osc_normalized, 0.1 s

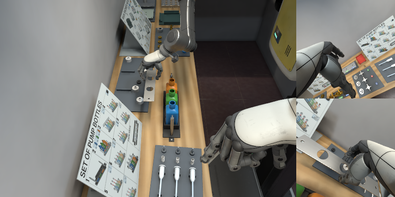R 606 -140 1004, 5 0 -100, 100 -3 5, 44, tips 14 21 134, 25 81 135, 7 81 135, -11 46 60. L 414 538 1389, 0 0 -100, -100 0 0, 74, tips 9 10 133, 16 -112 134, 6 -47 80, -11 -44 72. Base. Camera 550 769 1760, 6 -71 -70, -100 -4 -4

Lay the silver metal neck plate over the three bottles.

[-0.100, 0.094, 0.039, 0.000, 0.000, 0.000, 0.44, 0.000, 0.000, 0.000, 0.000, 0.000, 0.000, 0.000, 0.000, 0.000, 0.000, 0.000, 0.000, 0.000, 0.000, 0.000, 0.000, 0.000, 0.000, -0.42, 0.000, 0.000, 0.000, 0.000, 0.000, 0.000, 0.000, 0.000, 0.000, 0.000, 0.000, 0.000, 0.000, 0.000, 0.000]
